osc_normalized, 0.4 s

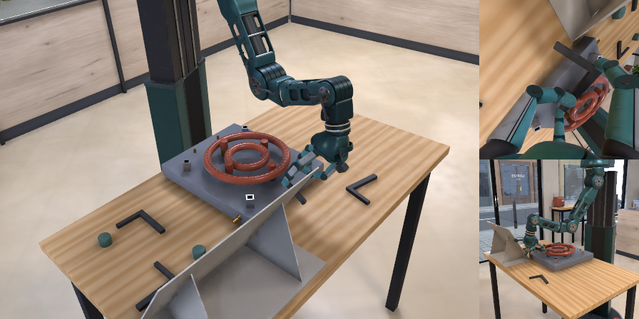R 392 -305 112, -49 -19 -85, -87 11 48, 90, tips 0 19 123, 61 35 154, -61 35 154. Base. Camera 584 -1194 809, -31 76 -57, 94 35 -5

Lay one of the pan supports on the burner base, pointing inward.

[-0.290, -0.059, 0.084, -0.010, 0.513, 0.165, -0.02, 0.000, 0.000, 0.000, 0.000, 0.000, 0.000, 0.000, 0.000, 0.000, 0.000, 0.000, 0.000]
